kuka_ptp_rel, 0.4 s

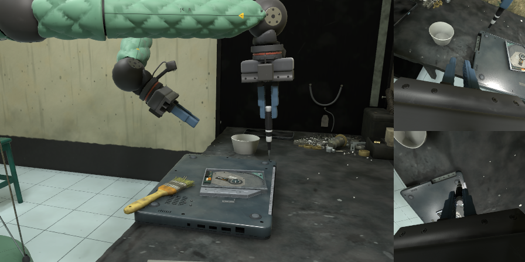R joints 88 1 -84 26 82 -86 117, 1110 -40 143, 8 1 -100, 100 -4 8, 15. L joints 104 20 -124 101 36 -67 -67, 912 23 97, 81 11 -57, 14 -99 0, 16. Torso joints 541. Camera 1162 -846 292, -26 94 -24, 96 27 0

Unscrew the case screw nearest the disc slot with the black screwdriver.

R: PTP_REL {A1 -0.70, A2 0.03, A3 2.95, A4 0.26, A5 -2.89, A6 -0.62, A7 39.93}
R: GRIP(0.1)
L: PTP_REL {A1 -0.06, A2 0.00, A3 -0.01, A4 -0.03, A5 -0.05, A6 0.02, A7 0.02}
